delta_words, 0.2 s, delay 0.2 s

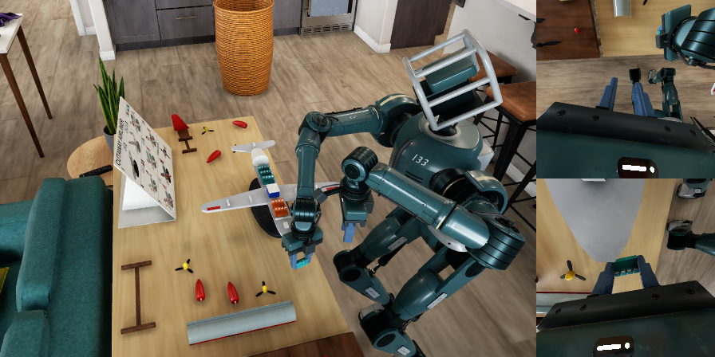R 102 1024 855, 0 100 0, 88 0 48, 39. L 196 781 744, -1 100 0, 1 0 100, 29. Base. Camera 1069, 0 64 77, 100 -1 0

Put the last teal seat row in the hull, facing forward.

R left 5 up 86 away 40 ccw 32 close 11 L right 0 B500500500
